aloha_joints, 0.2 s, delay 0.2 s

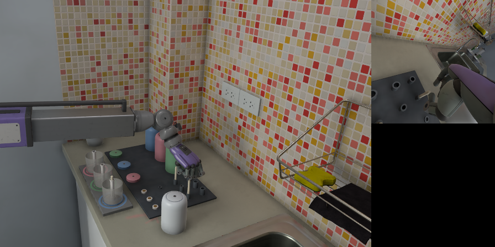R joints 28 87 280 -31 -65 59, 755 -465 93, 0 1 -100, 19 -98 -1, 5, tips 18 30 104, 18 65 105, 6 36 87, -9 31 78, -19 32 70. Torso joints 656. Base. Camera -36 -1105 746, 70 59 -40, 66 -75 5
[0.494, 1.516, 0.280, -0.534, -1.136, 1.024, 0.06, 0.018, 0.030, 0.104, 0.018, 0.065, 0.105, 0.006, 0.036, 0.087, -0.009, 0.031, 0.078, -0.019, 0.032, 0.070, 0.656, 0.000, 0.000, 0.000]

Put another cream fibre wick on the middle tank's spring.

[0.492, 1.510, 0.280, -0.544, -1.130, 1.030, 0.06, 0.018, 0.030, 0.104, 0.018, 0.065, 0.105, 0.006, 0.036, 0.087, -0.009, 0.031, 0.078, -0.017, 0.032, 0.071, 0.656, 0.000, 0.000, 0.000]
